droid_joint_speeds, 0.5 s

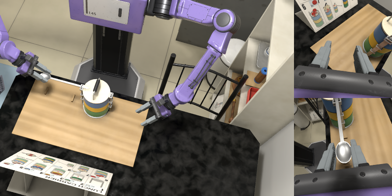R joints 102 86 59 122 116 57 -91, 401 -206 939, 5 76 -65, 100 -6 0, 35. L joints 147 58 2 114 27 -28 74, 507 249 958, 43 -70 -58, -85 -53 0, 53. Torso joints 764. Base. Camera 1149 201 2426, -45 3 -89, -18 98 12

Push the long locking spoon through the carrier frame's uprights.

[-0.02, -0.37, 0.00, 0.08, 0.00, -0.41, 0.47, 0.74, 0.00, 0.00, 0.00, 0.00, 0.00, 0.00, 0.00, 0.44, 0.000, 0.000, 0.000, 0.000]
